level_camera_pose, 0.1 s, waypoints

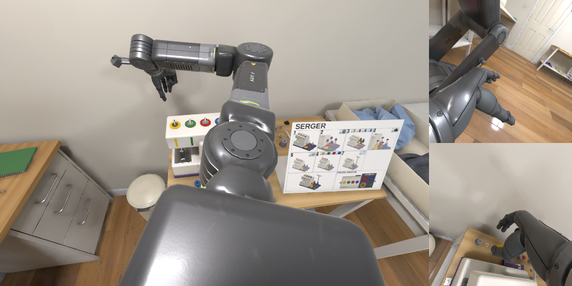R -194 391 606, 7 100 0, 5 0 100, 44, tips 15 17 124, 24 76 126, 7 76 125, -9 40 66, -21 39 60. L 0 881 -423, 65 47 -60, -69 3 -73, 96, tips 15 12 123, 21 -106 124, 4 -106 125, -13 -107 122, -28 -104 102. Base. Head -77 49. Camera 1434, 1 75 66, 100 -1 0
R452598401507600500505500600044t500500500i500500500m500500500r500500500l500500500 L500720144565547440431503427096t500500500i500500500m500500500r500500500l500500500 B500500500 E500500

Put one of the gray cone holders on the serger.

R457612406510599497529500596044t500499500r499500500l499500500 L500720144566547441432503427096 E501500
